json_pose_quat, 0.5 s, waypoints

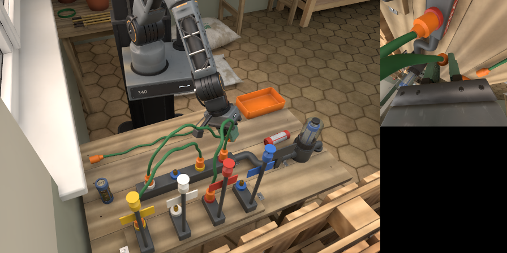R 510 198 90, 25 34 -91, -71 -57 -41, 22. Base. Camera 1049 -69 752, -66 17 -73, 23 97 1
{"arm": {"position": [0.510, 0.198, 0.090], "rotation": [0.212, -0.885, 0.413, -0.041], "gripper": 0.022}, "base": [0.000, 0.000, 0.000]}

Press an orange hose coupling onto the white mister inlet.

{"arm": {"position": [0.531, 0.063, 0.118], "rotation": [0.169, -0.955, 0.158, -0.186], "gripper": 0.000}}
